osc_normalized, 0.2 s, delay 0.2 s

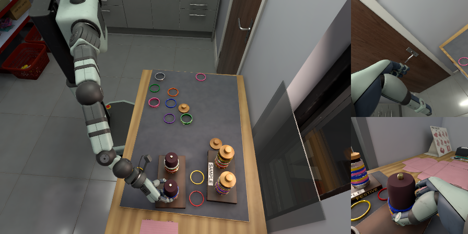R 329 -815 78, 74 9 -67, 13 -99 1, 38, tips 13 5 104, 13 74 106, 6 37 53, -9 36 47. L 498 9 432, 0 0 -100, -100 0 0, 81, tips 13 10 103, 18 -89 104, 3 -89 105, -11 -90 102. Base. Camera 312 -1023 893, 11 55 -83, 98 -18 1

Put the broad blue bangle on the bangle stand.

[-0.007, 0.001, 0.103, 0.000, 0.000, 0.000, -0.10, 0.000, -0.034, 0.000, 0.000, 0.035, 0.000, 0.000, -0.003, 0.010, 0.000, -0.003, 0.007, 0.000, 0.000, 0.000, 0.000, 0.000, 0.000, -1.00, 0.000, 0.000, 0.000, 0.000, 0.000, 0.000, 0.000, 0.000, 0.000, 0.000, 0.000, 0.000, 0.000, 0.000, 0.000]
